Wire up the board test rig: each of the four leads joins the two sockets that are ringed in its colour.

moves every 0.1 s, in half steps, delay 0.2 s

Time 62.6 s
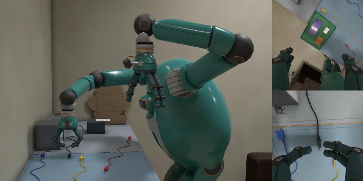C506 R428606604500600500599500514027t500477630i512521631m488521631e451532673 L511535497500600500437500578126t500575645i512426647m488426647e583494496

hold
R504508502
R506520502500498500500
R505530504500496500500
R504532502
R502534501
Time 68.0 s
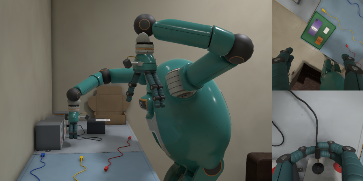C506 R424609655499600500513500401005t500487629i512508630m488511631e460530717 L511535497500600500437500578126t500575645i512426647m488426647e583494496

R486500498500498504500
R487502499
R487500499
R486498498
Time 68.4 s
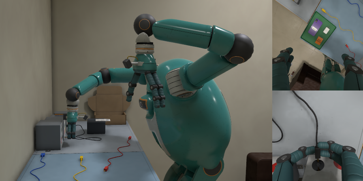C506 R421609655497600500513500401005t500487629i512508630m488511631e459529716 L511535497500600500437500578126t500575645i512426647m488426647e583493496

R484498498
R484500498
R482498497
R477498497
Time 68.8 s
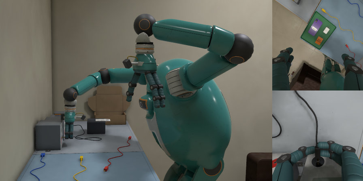C506 R418609654498600500513500401005t500487629i512508630m488511631e459529715 L511535497500600500437500578126t500575645i512426647m488426647e583493496

R477498497
R475498498
R469498496
R471498497
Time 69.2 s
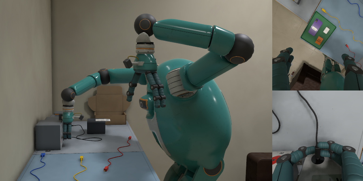C506 R415609654498600500513500401005t500487629i512508630m488511631e458530713 L512535497500600500437499578126t500575645i512426647m488426647e583493496

R471498497
hold
hold
R481498499
